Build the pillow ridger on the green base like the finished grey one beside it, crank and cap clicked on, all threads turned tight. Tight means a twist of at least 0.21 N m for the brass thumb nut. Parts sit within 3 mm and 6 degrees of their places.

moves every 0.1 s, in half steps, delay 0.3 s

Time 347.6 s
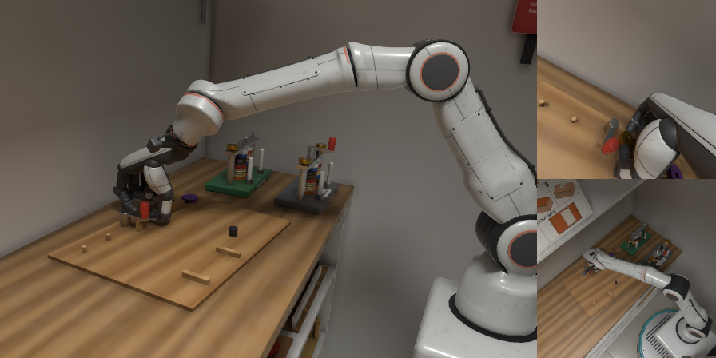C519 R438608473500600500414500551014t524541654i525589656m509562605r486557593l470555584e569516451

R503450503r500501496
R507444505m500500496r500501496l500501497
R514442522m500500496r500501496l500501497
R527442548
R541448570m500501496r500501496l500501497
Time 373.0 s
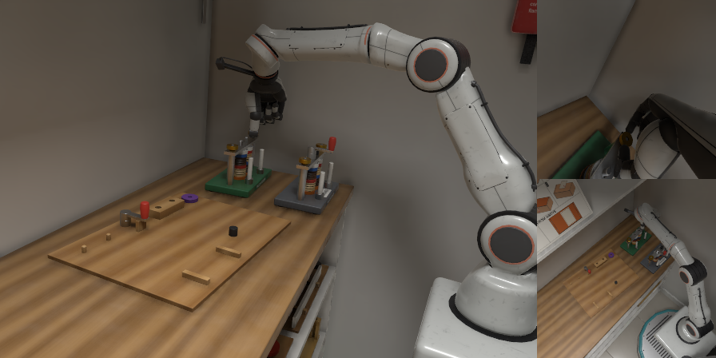C519 R492580570500600500506500600015t524540654i525590656m509562592r486559582l469558574e579515476

R503500500t500501500m500500509r500499505l500500505
Rm499500508l500500504
Rm499500505r500500503l502497505
Rm500500503r500500503l501498505
Rr500500503l501498504
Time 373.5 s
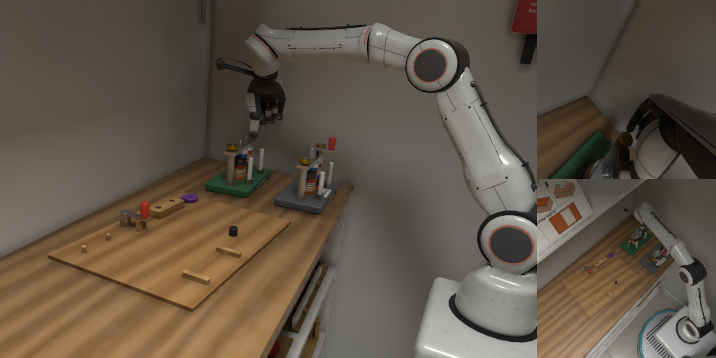C519 R492580570500600500506500600018t524539654i524594656m509561601r486558587l469558579e579515477

Rm500501501r500500503
R501498499500496500500r500500503
R501498499500492500500m500500501
R501498501500468500500
R501498501500436500500r500500501
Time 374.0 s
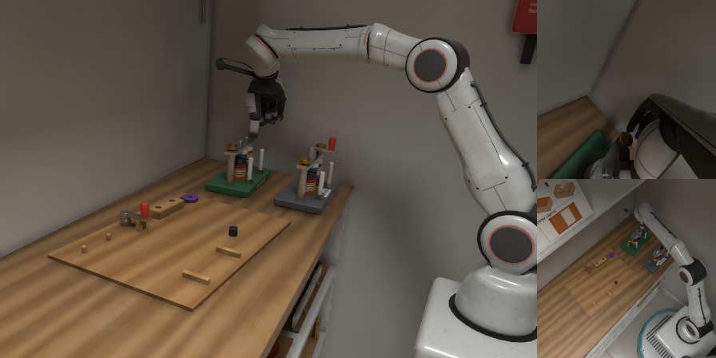C519 R492580570500600500506500600017t524539654i524594656m509562605r486557592l470555584e580515476

R503496500500424503500
R503496500500430503500
R501498501500438503500
R501498501500444503500
R501496501500446503500
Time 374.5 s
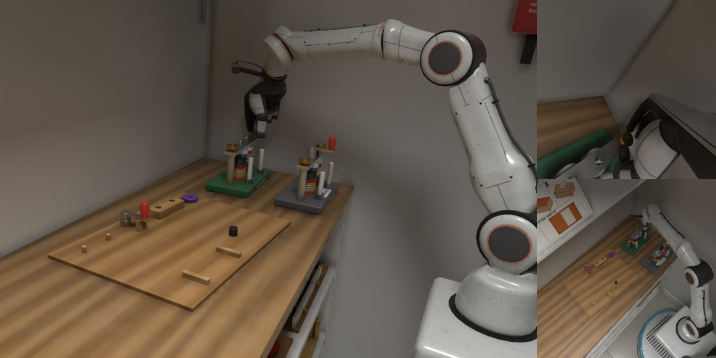C519 R492580571501600500466500594017t524539654i524594656m509561605r486557594l470555585e587511475

R500496500500448503500
R500498500500448503500t501505500i501495500
R500498500497446503500
R500496500497454503500i500495500
R501496501499474501500t500497500i500499500
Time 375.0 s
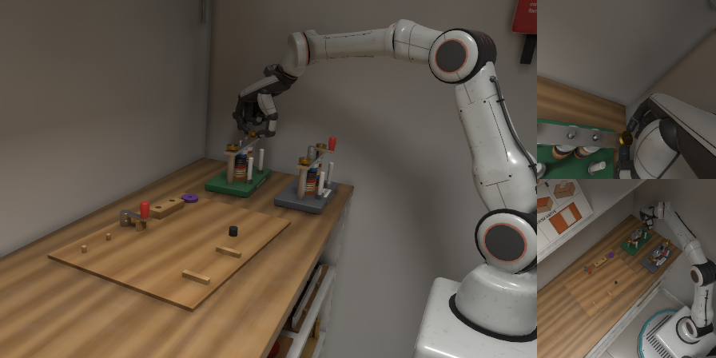C519 R491580571501600501422500563017t524539654i524594656m509561605r486557594l470555585e591510479

R500498500t499501499i500498499m500500499r500500499l500500499
R500498500499502501500t500505498i501495497m500500496r500500496l501501497
R503498497499520501500t500508498i501493497m500499495l501501496
R503498497499540501500t500506498i501495498m500500495r500500496l501501496
R503496497501550501500i501495499m500500495r500500496l501501496
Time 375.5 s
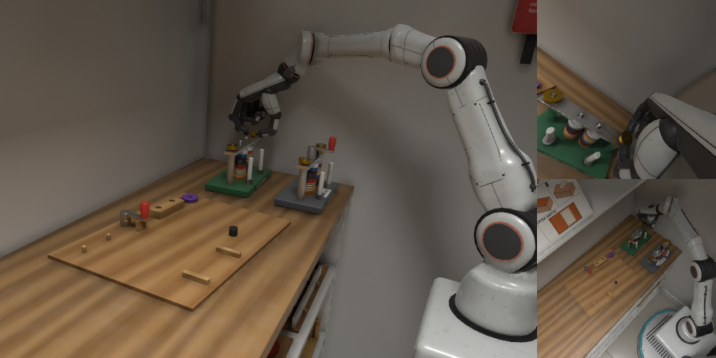C519 R491580571501600501406500535013t524541654i525589656m509561605r486557593l470555584e590514485

R503498497503552500500t501506498i501494498m500500495r500500496
R502498496501552499500t502507498i501493498m500500496r500501496l500501497
R500498497501552499500m500500496r500501496l500501497
R500498497501554499500t502508498i501492497m500500496r499501496l500501497
R500496497501560499500m500501496r499501496l500501497
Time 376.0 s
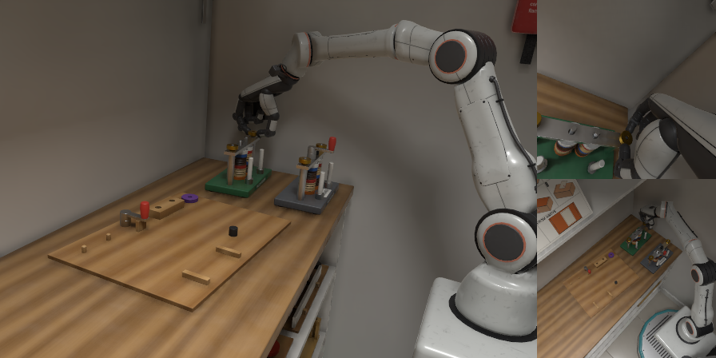C519 R492580571499600500427500569011t524543654i525588656m509561596r486557586l470557578e591510477

R500496497503570497500
R502498496503580497500m500502498r500502498l500501498
R500496497503570497500t501505499i501496499m500500499r500501500l500500499
R499496499500542497500t500501500i500499500m500499501r500499501l500500501
R500498500500516497500t500499500i500501500
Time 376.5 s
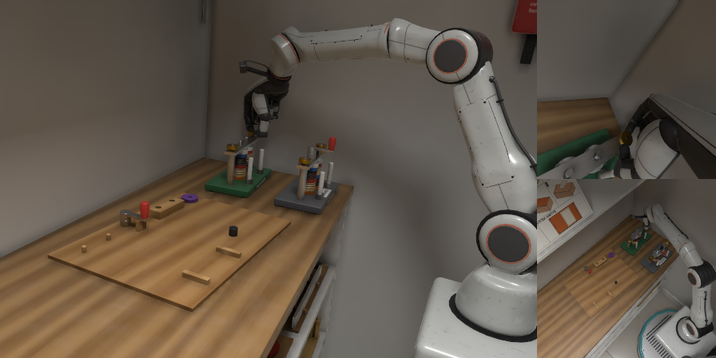C519 R492580571499600500478500598011t524542654i525587656m509562591r486559581l469559574e584512475

R500498500500504497500t501499499i500502499
Rt501498499i500502499
Rt501498500i500503500
Rt500497500
Rt500498500i499503500m500500502r500500502l501499501
